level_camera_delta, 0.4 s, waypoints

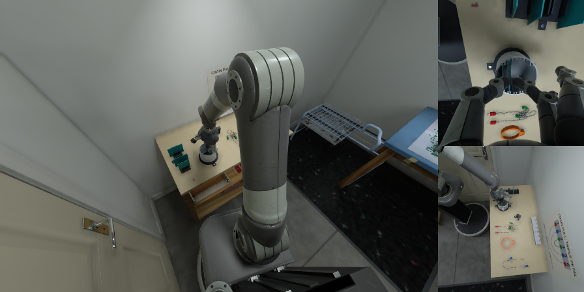R -59 666 535, -7 99 11, -52 -13 84, 5, tips 0 -14 175, 30 97 176, 0 14 177, -30 97 176. Camera 777, 0 77 64, 100 0 0

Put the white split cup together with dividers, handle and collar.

R498488500499499499510t500494501i500523485m500504501r500524485
